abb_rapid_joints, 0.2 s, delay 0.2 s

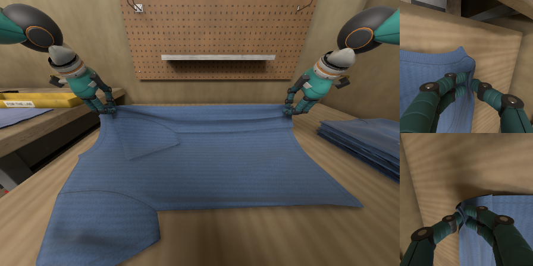R joints 68 62 -62 85 61 -58 -136, 639 -307 109, 55 1 -84, -84 0 -55, 0, tips 0 -13 146, 12 4 145, -12 5 146. L joints 75 64 -73 84 -116 53 47, 640 309 111, 54 0 -84, 84 1 54, 3, tips 0 14 145, 12 -5 147, -12 -6 145. Torso joints 484. Base. Head 0 30. Camera 199 0 265, 87 0 -50, 0 -100 0
T_ROB_R: MoveAbsJ [68.0,61.7,-62.3,84.7,60.7,-57.6,-136.5], vmax, fine, tool0;
T_ROB_R: g_MoveTo 0.1;
T_ROB_R: Set_thumb [0.0,-12.5,145.8];
T_ROB_R: Set_index [11.5,4.2,145.3];
T_ROB_R: Set_middle [-11.5,5.2,145.8];
T_ROB_L: MoveAbsJ [74.6,63.6,-72.8,84.5,-115.6,53.4,47.3], vmax, fine, tool0;
T_ROB_L: g_MoveTo 2.6;
T_ROB_L: Set_thumb [0.0,14.2,145.3];
T_ROB_L: Set_index [11.5,-5.5,146.9];
T_ROB_L: Set_middle [-11.5,-5.6,145.5];
Set_torso [484.0];
Set_base [0.0,0.0,0.0];
Set_head [0.0,29.9];

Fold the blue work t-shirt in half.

T_ROB_R: MoveAbsJ [68.1,55.2,-63.4,73.3,60.0,-53.2,-141.0], vmax, fine, tool0;
T_ROB_R: g_MoveTo 0.0;
T_ROB_R: Set_thumb [0.0,21.1,124.0];
T_ROB_R: Set_index [11.5,-19.1,131.9];
T_ROB_R: Set_middle [-11.5,-20.6,131.6];
T_ROB_L: MoveAbsJ [73.7,56.7,-73.2,72.7,-115.4,49.4,42.6], vmax, fine, tool0;
T_ROB_L: g_MoveTo 0.0;
T_ROB_L: Set_thumb [0.0,-19.2,124.7];
T_ROB_L: Set_index [11.5,21.9,130.2];
T_ROB_L: Set_middle [-11.5,18.0,131.7];
Set_base [-0.2,0.0,0.0];
